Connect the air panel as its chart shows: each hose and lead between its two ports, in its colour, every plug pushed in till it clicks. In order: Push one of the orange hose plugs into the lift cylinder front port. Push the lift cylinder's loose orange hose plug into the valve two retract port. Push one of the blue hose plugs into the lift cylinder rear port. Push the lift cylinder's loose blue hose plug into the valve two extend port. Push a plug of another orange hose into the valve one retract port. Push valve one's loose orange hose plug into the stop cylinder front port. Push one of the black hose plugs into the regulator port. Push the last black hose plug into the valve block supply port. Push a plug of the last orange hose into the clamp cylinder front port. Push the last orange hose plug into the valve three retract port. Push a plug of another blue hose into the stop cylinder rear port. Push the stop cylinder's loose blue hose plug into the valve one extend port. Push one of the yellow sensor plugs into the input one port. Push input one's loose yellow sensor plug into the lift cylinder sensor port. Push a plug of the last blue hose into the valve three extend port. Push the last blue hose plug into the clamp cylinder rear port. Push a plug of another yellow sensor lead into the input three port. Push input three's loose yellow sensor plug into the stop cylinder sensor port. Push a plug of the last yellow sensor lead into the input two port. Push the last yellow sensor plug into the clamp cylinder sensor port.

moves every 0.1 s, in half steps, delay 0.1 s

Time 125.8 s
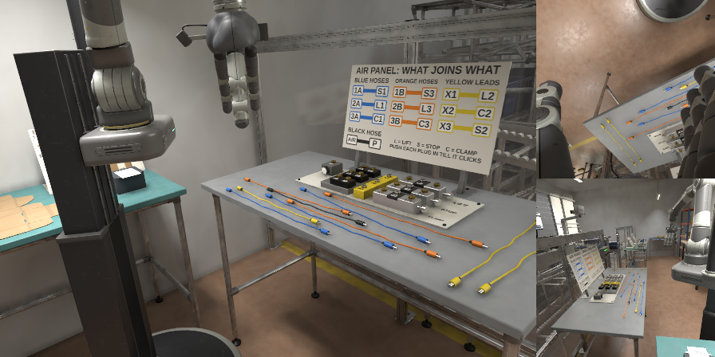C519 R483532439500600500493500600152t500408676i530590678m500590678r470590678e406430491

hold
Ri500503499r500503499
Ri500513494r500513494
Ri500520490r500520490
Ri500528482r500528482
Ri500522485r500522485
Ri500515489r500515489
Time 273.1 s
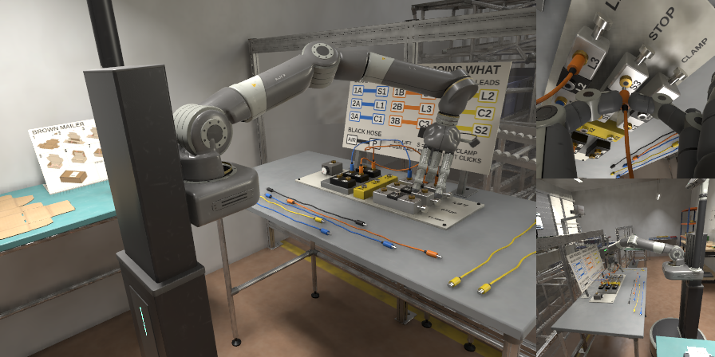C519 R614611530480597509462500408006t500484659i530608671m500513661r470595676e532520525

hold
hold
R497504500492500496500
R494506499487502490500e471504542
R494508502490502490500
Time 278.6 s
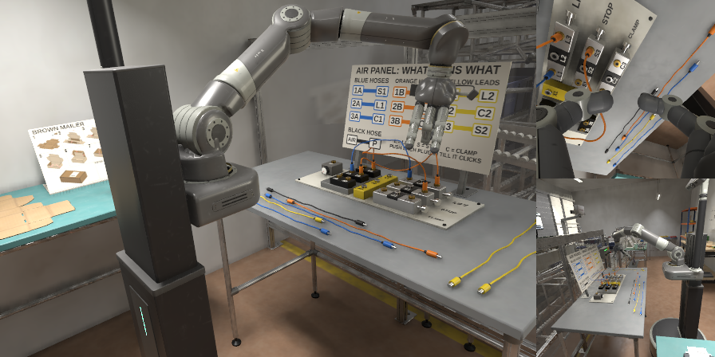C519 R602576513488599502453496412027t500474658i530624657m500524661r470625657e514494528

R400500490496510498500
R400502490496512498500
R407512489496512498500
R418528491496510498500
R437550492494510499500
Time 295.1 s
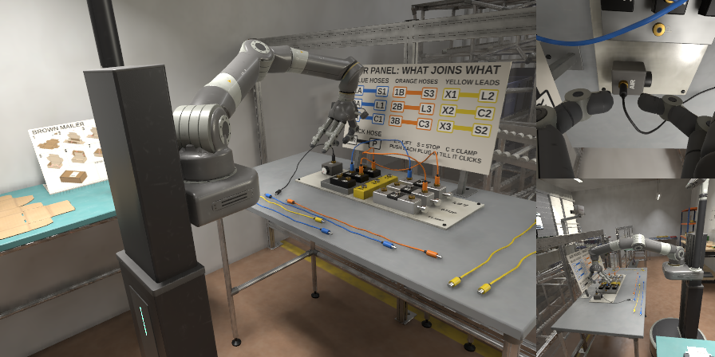C519 R562598616488599512420498439027t500474658i530622660m500524660r470624657e487514558

R488406494496500498500
R476416491495500496500
R456438485
R436462478496500498500
R421480471495500496500
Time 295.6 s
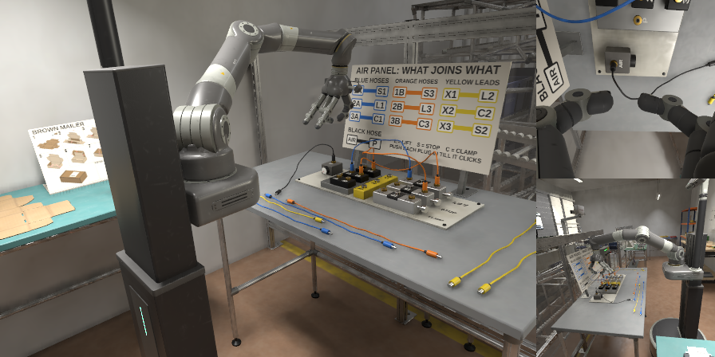C519 R555576613491599509420498440027t500474658i530622660m500524660r470624657e481500554

R408492467493498498500e400462492
R402500466493498498500e399468488
R404502465e401468481
R408510467495500496500e409474478
R414526469493500498500e418486481
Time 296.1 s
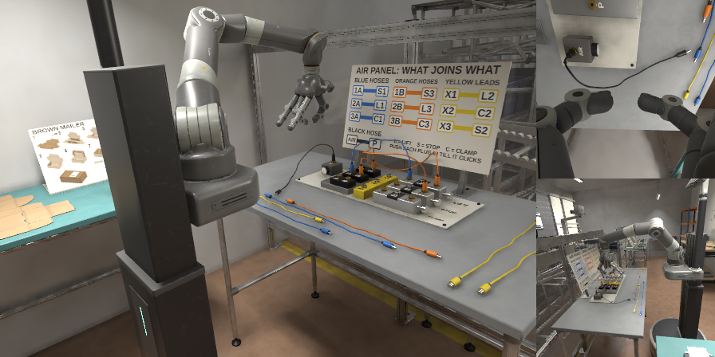C519 R530575604494600506420499439027t500474658i530622660m500524660r470624657e453489550

R422544473493500498500
R432562476
R435572476495500496500
R438576477495500496500
R439574478496500498500
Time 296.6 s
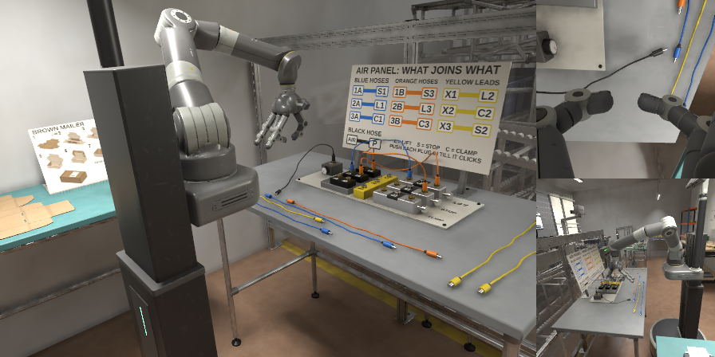C519 R510590596497600502420499439027t500474658i530622660m500524660r470625657e433489547

R444568479496500498500
R457554482
R472538489
R485520494e485514504
R494506499e491508502
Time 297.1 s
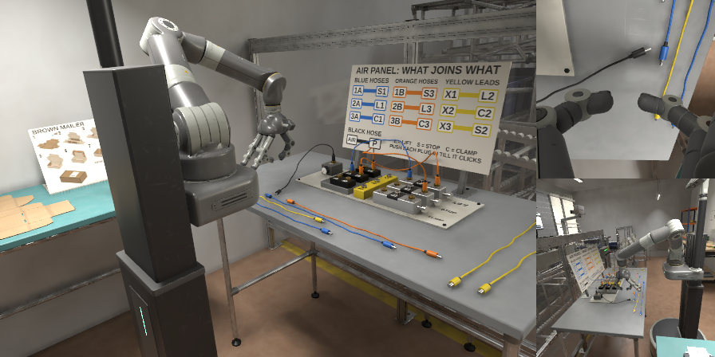C519 R498605592498600499420498440027t500474658i530622660m500524660r470625657e423494547

hold
R500500500
hold
R502500499500502500500
R500502497502510503500
R504504495508520507500
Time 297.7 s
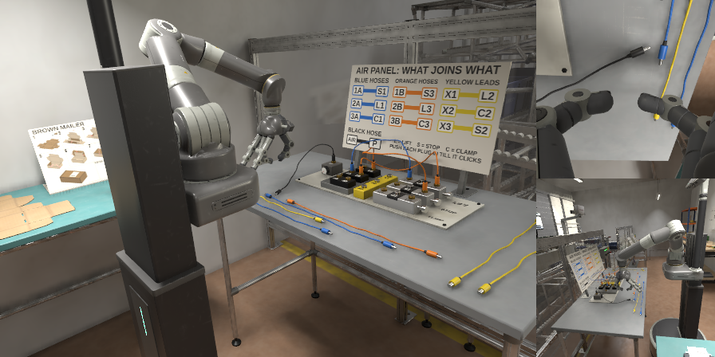C519 R497606592498600499420498440027t500474658i530622660m500524660r470625657e421495547

R504504492514532509500
R503506490520542510500
R502508489526548511500
R502508489527552510500
R503508488526554508500e499476478
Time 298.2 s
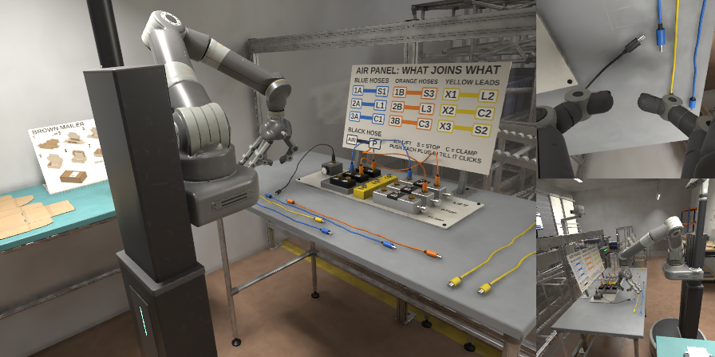C519 R498607590493598516405498469027t500474658i530622660m500524660r470625657e426489544

R502508489528552504500e490480477
R500508490527552500500e484480475
R499510488528552497500e474486475
R497510490528552494500e462498476
R497510490527552492500e444512479
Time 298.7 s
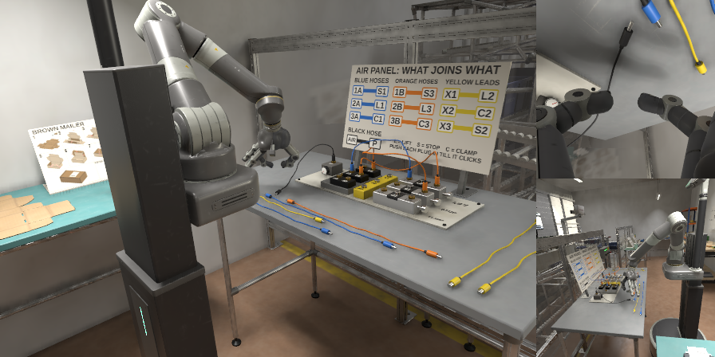C519 R499610588505590543402496520027t500474658i530622660m500524660r470625657e423483538

R497510490526552491500e425532483
R499514488523548488500
R500516487518540487500
R500516487513528490500
R502514489510516493500
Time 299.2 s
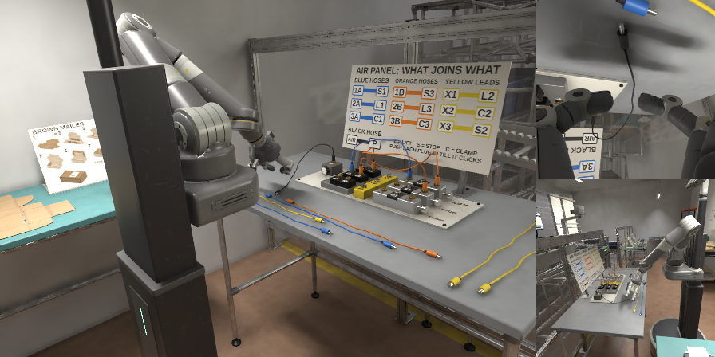C519 R499613585536578552421495561027t500474658i530622660m500524660r470625657e404492534

R503512490504506495500
hold
R501500502500500500500
hold
R500500500
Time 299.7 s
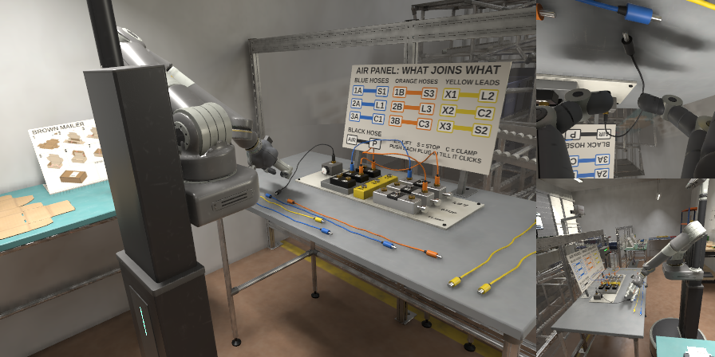C519 R500615583542574552426495567027t500474658i530622660m500524660r470625657e398498534

R500500500497500502500
R498498501494500505500
R500496503487500510500
R501494502484500515500
R502492503480498517500e605410487
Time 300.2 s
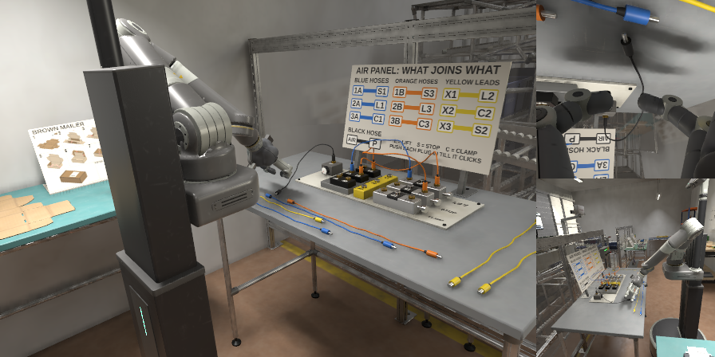C519 R499615583539579548426496567027t500474658i530622660m500524660r470625657e404492533

R503494500482498516500
R500496500486500511500
R500496500489500508500e584450482
R501492504493500508500
R500494503493500508500e567468483
